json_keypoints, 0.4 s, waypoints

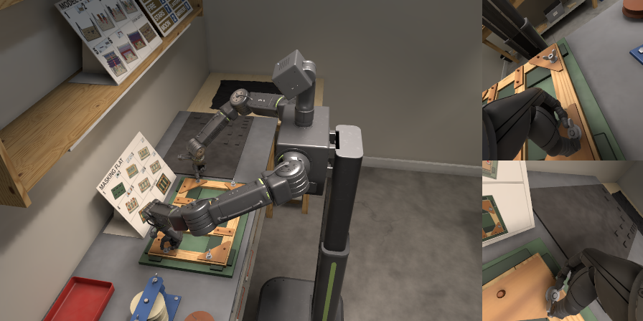R 549 -243 52, -7 34 -94, 22 -91 -35, 14, tips 7 4 105, 17 32 94, 4 29 64, -8 28 56, -16 29 50. L 533 204 53, 33 11 -94, 89 29 34, 11, tips 14 -7 104, 17 -32 94, 4 -29 64, -7 -28 57, -17 -29 51. Base. Camera 33 1146 1243, 17 -78 -60, -98 -18 -3
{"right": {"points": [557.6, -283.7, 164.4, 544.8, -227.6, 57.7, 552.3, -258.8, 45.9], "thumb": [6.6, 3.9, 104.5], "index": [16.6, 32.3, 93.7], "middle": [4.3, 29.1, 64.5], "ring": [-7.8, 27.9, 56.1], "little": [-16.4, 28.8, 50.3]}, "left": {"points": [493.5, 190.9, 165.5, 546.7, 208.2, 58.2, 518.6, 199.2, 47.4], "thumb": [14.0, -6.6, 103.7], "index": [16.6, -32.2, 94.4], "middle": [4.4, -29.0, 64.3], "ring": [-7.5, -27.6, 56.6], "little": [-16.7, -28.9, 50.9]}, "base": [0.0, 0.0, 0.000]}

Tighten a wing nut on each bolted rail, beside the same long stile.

{"right": {"points": [594.4, -258.4, 164.6, 547.5, -228.6, 57.1, 572.3, -244.5, 46.4], "thumb": [15.1, 5.4, 103.9], "index": [16.5, 32.0, 94.4], "middle": [4.3, 29.1, 64.4], "ring": [-8.0, 27.7, 55.8], "little": [-15.8, 28.9, 50.4]}, "left": {"points": [522.8, 157.4, 166.4, 546.6, 201.9, 57.1, 537.6, 185.4, 50.2], "thumb": [1.8, -15.2, 101.0], "index": [16.3, -30.4, 93.5], "middle": [4.4, -29.1, 64.2], "ring": [-7.7, -27.0, 57.3], "little": [-16.2, -28.9, 50.8]}}
